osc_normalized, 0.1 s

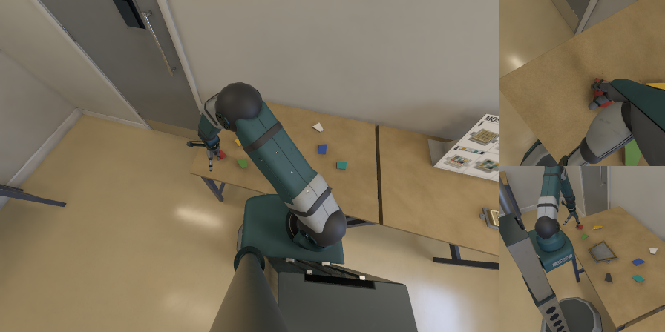R 350 397 60, -60 -1 -80, 80 2 -60, 96, tips 15 -12 123, 25 135 106, 4 109 125. Base. Head 5 66. Camera 0 179 849, 41 4 -91, 9 -100 0

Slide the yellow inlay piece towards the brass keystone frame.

[0.059, 0.002, 0.043, 0.003, -0.004, -0.141, -1.00, 0.000, 0.000, 0.000, 0.000, 0.000, 0.000, 0.000, 0.000, 0.000, 0.000, 0.000, 0.000, 0.000, 0.000]
